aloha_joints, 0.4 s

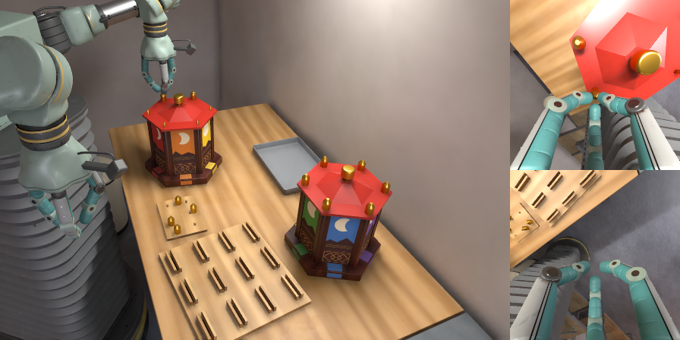R joints 118 50 -101 98 -113 122 -61, 480 -297 280, 0 0 -100, -40 -92 0, 17, tips 0 -17 146, 14 8 147, -14 9 146. L joints 105 64 -83 135 -114 124 -18, 331 280 227, 1 0 -100, 68 -74 0, 10, tips 0 13 147, 11 -6 147, -11 -6 147. Torso joints 351. Base. Camera 849 -642 713, -20 78 -60, 96 28 4
[1.841, 1.119, -1.452, 2.358, -1.988, 2.157, -0.307, 0.07, 0.000, 0.013, 0.147, 0.011, -0.006, 0.147, -0.011, -0.006, 0.147, 2.052, 0.877, -1.755, 1.710, -1.977, 2.126, -1.067, 0.12, 0.000, -0.017, 0.146, 0.014, 0.008, 0.147, -0.014, 0.009, 0.146, 0.351, 0.000, 0.000, 0.000]

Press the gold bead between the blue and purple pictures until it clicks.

[1.792, 1.128, -1.465, 2.377, -2.017, 2.115, -0.281, 0.00, 0.000, 0.007, 0.146, 0.006, -0.004, 0.147, -0.006, -0.003, 0.147, 2.051, 0.875, -1.756, 1.708, -1.977, 2.125, -1.068, 0.12, 0.000, -0.017, 0.146, 0.014, 0.008, 0.147, -0.014, 0.009, 0.146, 0.351, 0.000, 0.000, 0.000]
